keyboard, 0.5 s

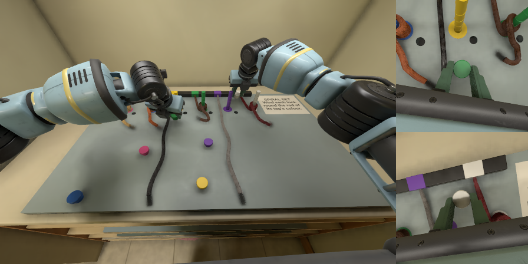R 185 332 555, -1 93 37, 100 0 3, 30. L -92 332 400, 12 87 48, 97 0 -25, 30. Base. Head -3 47. Camera 1195, 0 73 68, 100 0 0

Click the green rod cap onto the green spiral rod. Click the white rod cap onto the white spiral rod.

R> d36 r60 s31 x30 L> d65 r53 w54 x30
